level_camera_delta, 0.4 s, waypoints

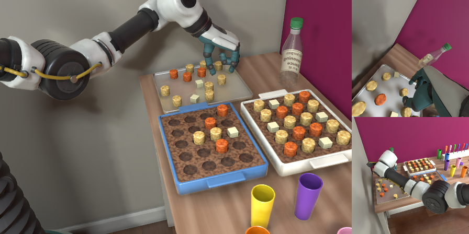R 88 438 756, 0 100 0, 99 0 13, 20, tips 15 22 124, 15 72 125, 6 44 74, -10 40 66, -21 40 59. Base. Camera 487, -5 61 79, 100 8 0

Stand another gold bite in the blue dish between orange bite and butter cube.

R499520500501499500499t500503500i500497500m500500500l500500500 B500500500
